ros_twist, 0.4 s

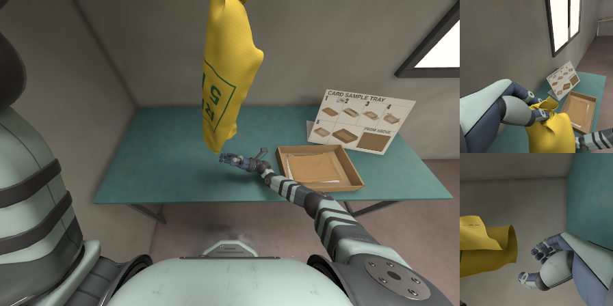R 474 9 1019, -41 53 74, 52 80 -29, 36, tips 13 15 105, 17 64 106, 3 64 105, -11 64 103. L 489 -6 1498, -28 -49 -83, -86 51 0, 0, tips 12 -31 105, 18 -43 106, 3 -44 106, -11 -39 102. Base. Head 0 55. Camera 127 -1 1549, 57 0 -82, 0 -100 0

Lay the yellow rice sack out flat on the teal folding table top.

right_twist: {linear: {x: 0.011, y: 0.059, z: -0.001}, angular: {x: 0.13, y: 0.16, z: 0.25}}
right_gripper: {position: 0.036}
right_thumb: {thumb_x: 0.000, thumb_y: 0.000, thumb_z: 0.000}
right_index: {index_x: 0.000, index_y: 0.000, index_z: 0.000}
right_middle: {middle_x: 0.000, middle_y: 0.000, middle_z: 0.000}
right_ring: {ring_x: 0.000, ring_y: 0.000, ring_z: 0.000}
left_twist: {linear: {x: 0.000, y: -0.012, z: 0.005}, angular: {x: 0.00, y: 0.00, z: 0.00}}
left_gripper: {position: 0.000}
left_thumb: {thumb_x: 0.000, thumb_y: 0.000, thumb_z: 0.000}
left_index: {index_x: 0.000, index_y: 0.000, index_z: 0.000}
left_middle: {middle_x: 0.000, middle_y: 0.000, middle_z: 0.000}
left_ring: {ring_x: 0.000, ring_y: 0.000, ring_z: 0.000}
cmd_vel: {linear: {x: 0.000, y: 0.000}, angular: {z: 0.000}}
head: {pan: 0.00, tilt: 0.00}
